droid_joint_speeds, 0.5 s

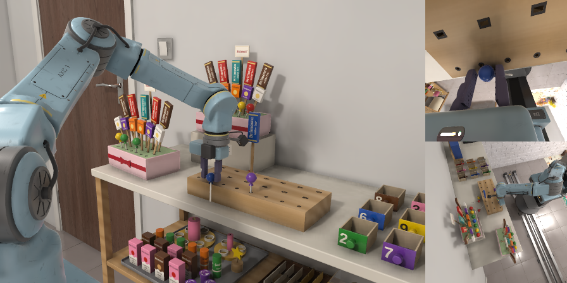R joints -43 62 -60 92 -100 -74 -13, 616 88 67, 0 1 -100, 0 -100 -1, 33. Torso joints 506. Base. Camera -94 -470 391, 76 61 -25, 63 -78 1

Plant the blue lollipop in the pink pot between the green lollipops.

[0.00, 0.00, 0.00, 0.00, 0.00, 0.00, 0.00, 0.69, 0.000, 0.000, 0.000, 0.000]
